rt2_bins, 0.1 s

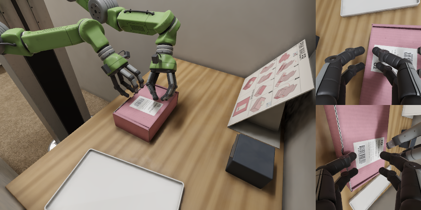R 489 33 927, 66 2 -75, 75 2 66, 44, tips 18 -30 147, 18 30 146, -18 30 147, -18 -30 147. L 605 46 934, 25 -54 -80, -97 -16 -20, 13, tips 18 15 147, 18 -15 146, -18 -15 147, -18 25 149. Base. Camera 824 -358 1318, -36 64 -68, 86 52 3

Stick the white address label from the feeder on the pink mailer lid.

0 132 128 128 127 142 128 166 128 128 128 128 128 128 128 128 128 128 128 128 125 145 133 128 128 128 228 128 128 128 128 128 128 128 128 128 128 127 127 128 128 128
